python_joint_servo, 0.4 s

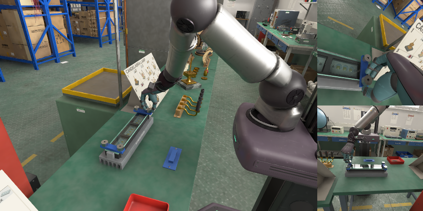R joints -25 56 -55 116 -58 -33 88, 519 -149 917, 0 -1 -100, 92 -38 0, 27, tips 15 25 124, 24 68 125, 7 67 125, -10 42 57, -22 42 52. Torso joints 751. Base. Camera 258 587 1376, 24 -84 -49, -95 -30 4
arm.servo_j([-0.439, 0.979, -0.954, 2.029, -1.014, -0.579, 1.534])
arm.gripper.move(0.027)
arm.move_thumb(0.015, 0.025, 0.124)
arm.move_index(0.024, 0.068, 0.125)
arm.move_middle(0.007, 0.067, 0.125)
arm.move_ring(-0.010, 0.042, 0.057)
arm.move_little(-0.022, 0.042, 0.052)
torso.move(0.751)
base.move(0.000, 0.000, 0.000)

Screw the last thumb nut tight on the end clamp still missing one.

arm.servo_j([-0.185, 1.054, -0.963, 1.847, -1.324, -1.177, 0.984])
arm.gripper.move(0.038)
arm.move_thumb(0.015, 0.019, 0.124)
arm.move_index(0.023, 0.073, 0.125)
arm.move_middle(0.006, 0.074, 0.125)
arm.move_ring(-0.010, 0.040, 0.064)
arm.move_little(-0.021, 0.039, 0.057)
